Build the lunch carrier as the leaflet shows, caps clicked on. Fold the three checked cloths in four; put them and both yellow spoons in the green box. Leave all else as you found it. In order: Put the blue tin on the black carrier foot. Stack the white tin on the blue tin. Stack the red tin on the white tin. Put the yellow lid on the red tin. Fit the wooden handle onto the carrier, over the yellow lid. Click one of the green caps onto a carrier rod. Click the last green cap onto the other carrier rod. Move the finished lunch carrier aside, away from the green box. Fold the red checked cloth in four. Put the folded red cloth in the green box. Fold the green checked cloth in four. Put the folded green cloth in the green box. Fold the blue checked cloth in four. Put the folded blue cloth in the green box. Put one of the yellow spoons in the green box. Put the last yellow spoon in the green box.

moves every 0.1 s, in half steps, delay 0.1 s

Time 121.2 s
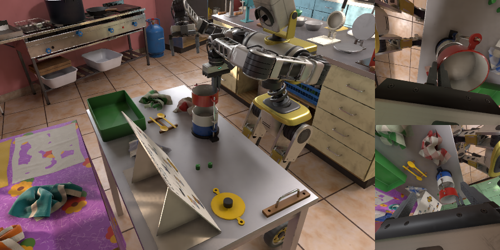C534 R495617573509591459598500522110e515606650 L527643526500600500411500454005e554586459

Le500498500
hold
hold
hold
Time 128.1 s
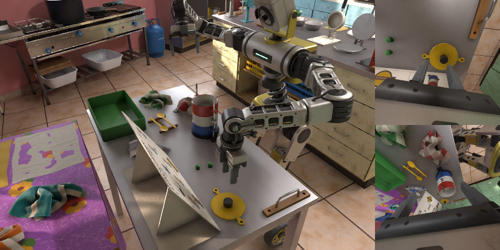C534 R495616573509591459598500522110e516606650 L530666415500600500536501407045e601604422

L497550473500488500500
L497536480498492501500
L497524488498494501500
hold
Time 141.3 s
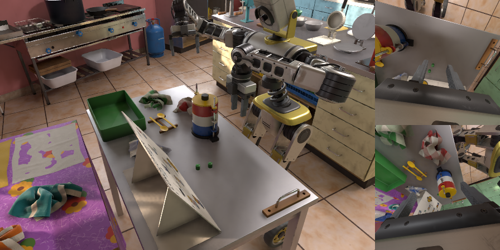C534 R495617573509591459598500522110e516606650 L544637468500600500546500411046e599589424

L543530426
L544532428
L544532428
L543532426
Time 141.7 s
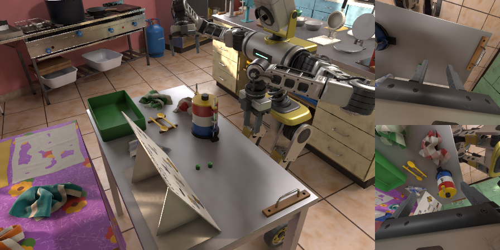C534 R495617573509591459598500522110e516606650 L554644452500600500546500411046e616597421

L543530426
L545532425
L545532425
L544532428
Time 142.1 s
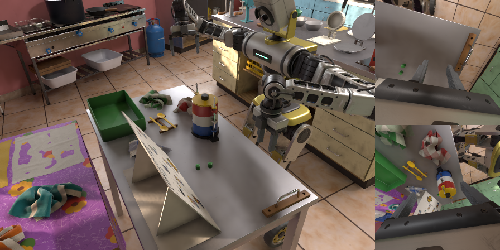C534 R495617573509591459598500522110e516606650 L563651436500600500546500411046e632604422

L543532429
L539536433
L534540441
L526544451
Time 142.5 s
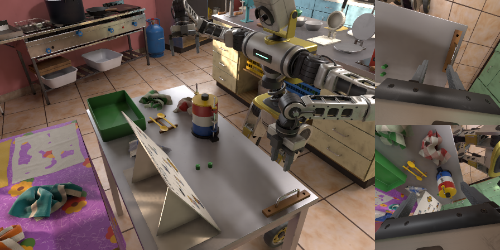C534 R495617573509591459598500522110e516606650 L572659420500600500546500411046e643607425

L522548460
L518550468
L515546472500498500500
L511534479
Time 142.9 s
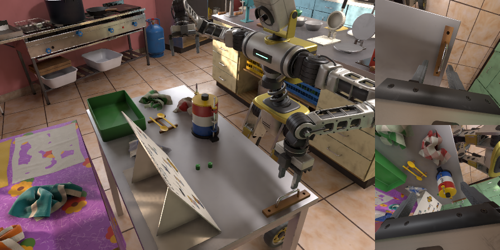C534 R495617573509591459598500522110e516606650 L577670412500600500546500411046e647608427

L506522487
L503510493
hold
hold
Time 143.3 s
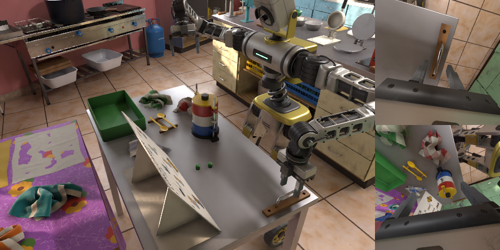C534 R495617573509591459598500522110e516606650 L578674409500600501546500411046e647609427

L501506502
L500514500
L500526500
L500534500500502500497
L502540499
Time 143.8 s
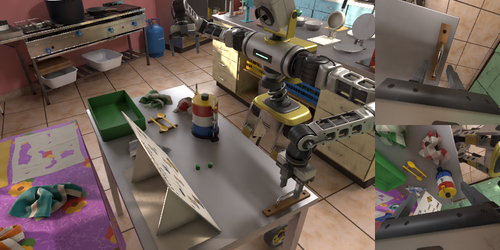C534 R495617573509591459598500522110e516606650 L578677409500600501546500411046e647609427

L502544499498500501500
L502542499
L502536499
L503528501
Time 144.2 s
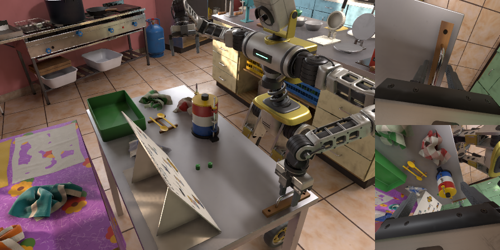C534 R495617573509591459598500522110e516606650 L578686409500600500546500411043e645609426

L502518499
L500508500
hold
hold
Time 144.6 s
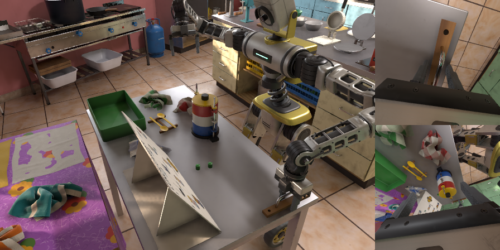C534 R495617573509591459598500522110e516606650 L579690409500600500546500411043e644610426

L500500500
L500500500500500500460
L500500500500500500460
L500500500500500500466
hold
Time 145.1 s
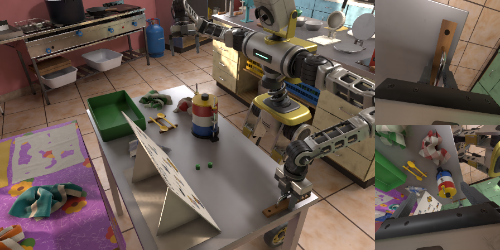C534 R495617573509591459598500522110e516606650 L579690409500600500546500411025e644610426

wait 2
L500490500
L500480500
L499462503
L497448507500502500500
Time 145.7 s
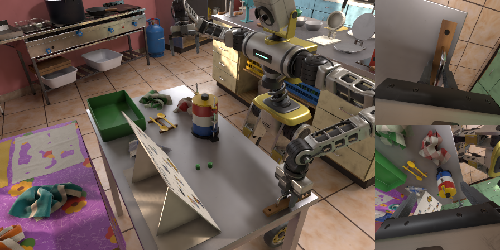C534 R495617573509591459598500522110e516606650 L579688409500600500546500411025e645610426

L491442512500506500500
L488442522502510499500
L478444537502520499500
L471446549500528500500
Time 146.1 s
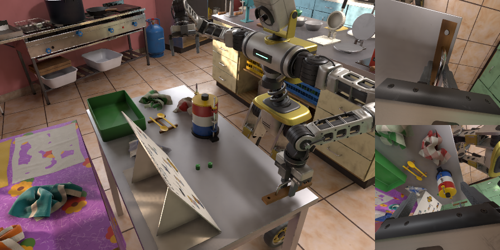C534 R495617573509591459598500522110e516606650 L577676412500600500542500409025e647609427

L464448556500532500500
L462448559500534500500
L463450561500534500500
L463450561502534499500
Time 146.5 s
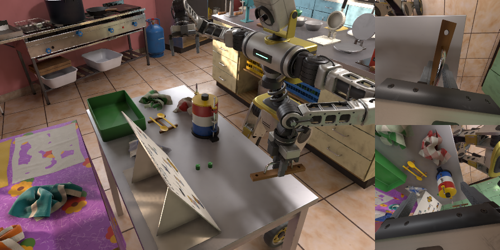C534 R495617573509591459598500522110e516606650 L570665424500600500520500402025e642608425

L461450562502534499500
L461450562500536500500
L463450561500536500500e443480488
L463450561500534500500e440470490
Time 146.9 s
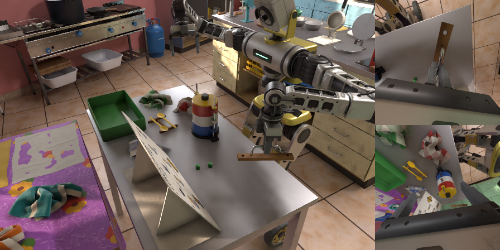C534 R495617573509591459598500522110e516606650 L562654437500600500493500400007e632606422

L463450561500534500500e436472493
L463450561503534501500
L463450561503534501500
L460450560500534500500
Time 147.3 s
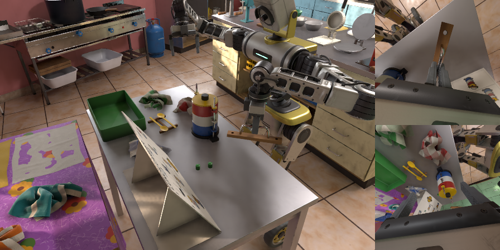C534 R495617573509591459598500522110e516606650 L554643451500600500467500405007e618600421

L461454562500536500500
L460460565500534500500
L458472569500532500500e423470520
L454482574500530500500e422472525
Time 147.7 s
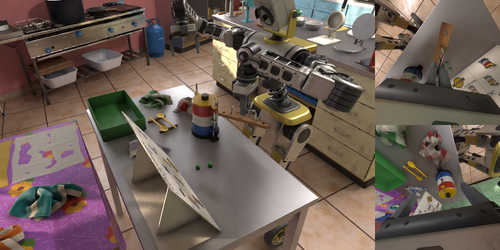C534 R495617573509591459598500522110e516606650 L546633465500600500444500417007e601594423

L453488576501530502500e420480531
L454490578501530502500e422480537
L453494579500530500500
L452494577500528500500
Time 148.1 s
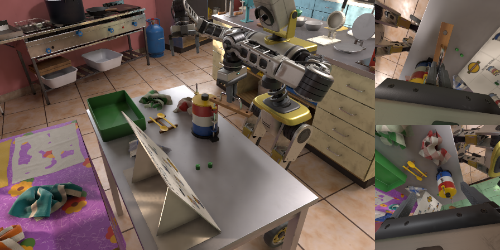C534 R495617573509591459598500522110e516606650 L536629482500600500426500432007e584589430

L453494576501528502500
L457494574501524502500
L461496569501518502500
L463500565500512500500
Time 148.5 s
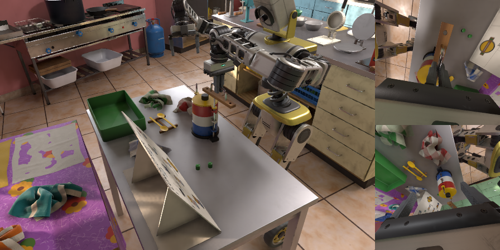C534 R495617573509591459598500522110e516606650 L526628499500600500414500449007e568587442

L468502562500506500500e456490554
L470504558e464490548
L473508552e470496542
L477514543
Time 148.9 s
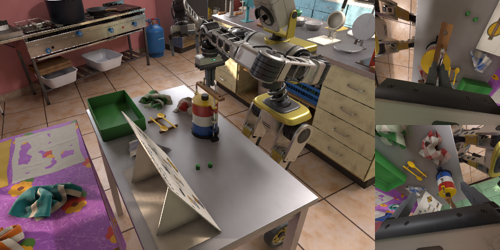C534 R495617573509591459598500522110e516606650 L519629513500600500411500454007e558585453

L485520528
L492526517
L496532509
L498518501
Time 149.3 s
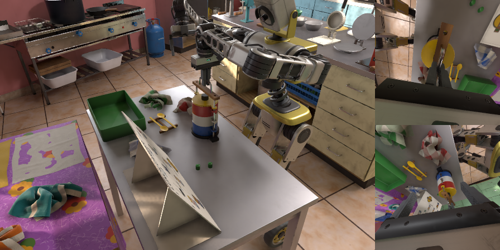C534 R495617573509591459598500522110e516606650 L515633520500600500411500454007e553586459

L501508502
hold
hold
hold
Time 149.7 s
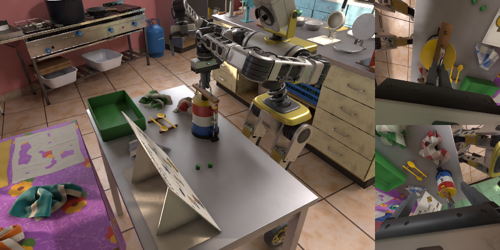C534 R495617573509591459598500522110e516606650 L515635520500600499411500454007e553588459

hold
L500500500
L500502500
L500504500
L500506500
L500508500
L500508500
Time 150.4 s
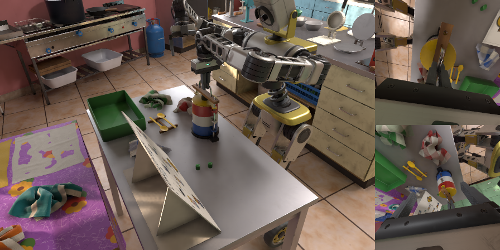C534 R495616573509591459598500522110e516606650 L515636520500600500411500454007e553588459

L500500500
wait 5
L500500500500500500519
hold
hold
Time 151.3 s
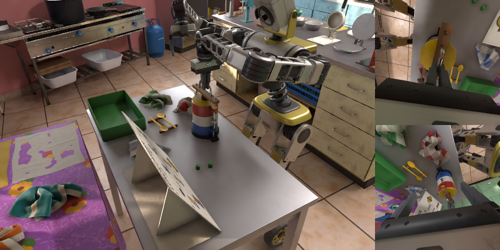C534 R495617573509591459598500522110e516606650 L515636520500600500411500454016e553588459

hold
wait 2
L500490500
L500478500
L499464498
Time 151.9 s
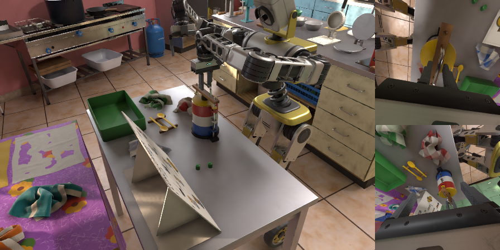C534 R495617573509591459598500522110e516606650 L515635520500600500411500454026e553588459

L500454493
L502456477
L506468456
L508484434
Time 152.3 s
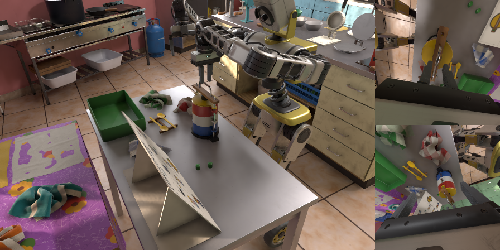C534 R495617573509591459598500522110e516606650 L515626517500600500411500454026e555584458

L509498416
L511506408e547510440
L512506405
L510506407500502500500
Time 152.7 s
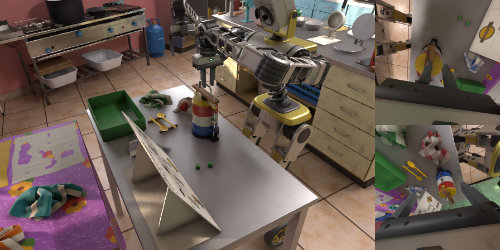C534 R495617573509591459598500522110e516606650 L517625500500600500411500454026e563586447

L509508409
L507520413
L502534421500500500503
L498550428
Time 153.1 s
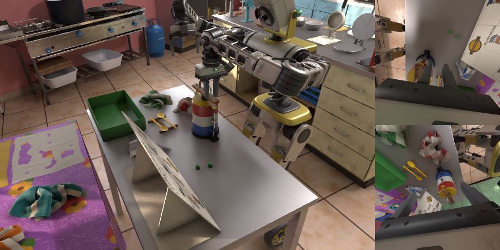C534 R495617573509591459598500522110e516606650 L519627480500600500411500455026e573590436

L495562435e529530475
L493570440e523530481
L494572445e523530483
L495574454
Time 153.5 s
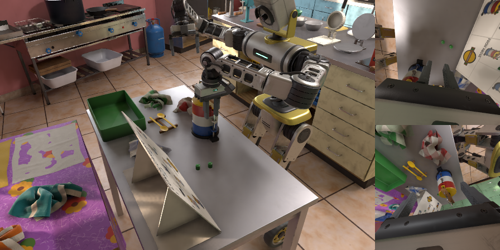C534 R495616573509591459598501522110e516606650 L518640466500600500411500455029e580597430

L496572467
L497576483
L499578494
L500578500
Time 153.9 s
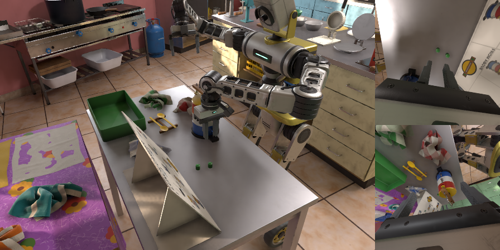C534 R495617573509591459598500522110e516606650 L517657458500600500411500455029e582605428

L501576502
L500574500
L500566500e499524503
Re500498500 L501550502e495512503
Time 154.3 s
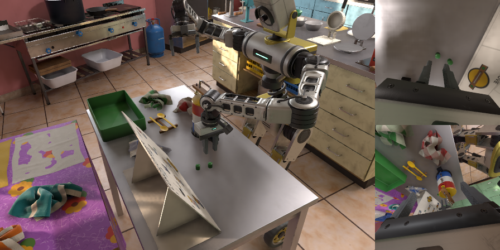C534 R495617573509591459598500522110e516606650 L517673458500600500411500455029e582613428

L500532500500500500500e497510502
L500516500
hold
hold
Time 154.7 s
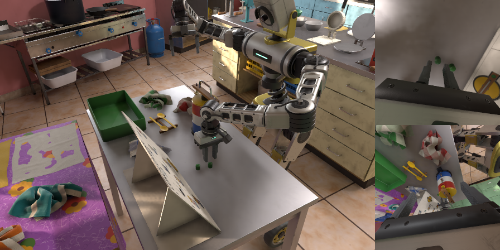C534 R495617573509591459598500522110e516606650 L517681458500600500411500455029e582615428

hold
L500504500
L500510500
L502520499
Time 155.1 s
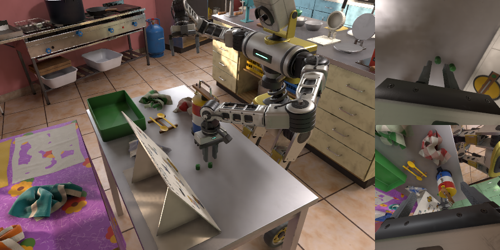C534 R495617573509591459598500522110e516606650 L517682458500600500411500455029e582615429

L502528499
L501530497
L500528500
L500524500
